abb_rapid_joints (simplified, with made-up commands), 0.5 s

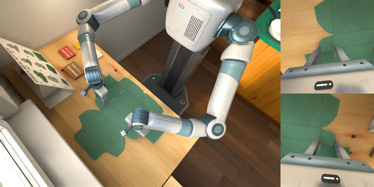R joints 64 31 -79 92 69 -86 60, 618 -144 45, 0 5 -100, -1 -100 -5, 62. L joints 53 27 -60 92 58 -98 54, 618 140 45, 0 -5 -100, 0 -100 5, 62. Torso joints 774. Base. Camera 832 271 983, -39 -26 -88, -68 73 9
T_ROB_R: MoveAbsJ [64.4,30.9,-79.3,92.5,69.3,-85.7,60.5], v10, fine, tool0;
T_ROB_R: g_MoveTo 62.0;
T_ROB_L: MoveAbsJ [52.7,26.7,-60.4,92.5,58.5,-97.9,54.4], v10, fine, tool0;
T_ROB_L: g_MoveTo 61.8;
Set_torso [774.1];
Set_base [0.0,0.0,0.0];

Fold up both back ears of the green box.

T_ROB_R: MoveAbsJ [66.1,24.9,-77.4,91.5,71.3,-86.4,64.2], v150, fine, tool0;
T_ROB_R: g_MoveTo 60.1;
T_ROB_L: MoveAbsJ [55.1,21.0,-60.0,91.8,60.5,-98.5,58.3], v150, fine, tool0;
T_ROB_L: g_MoveTo 60.2;
Set_base [-0.1,-0.1,0.0];
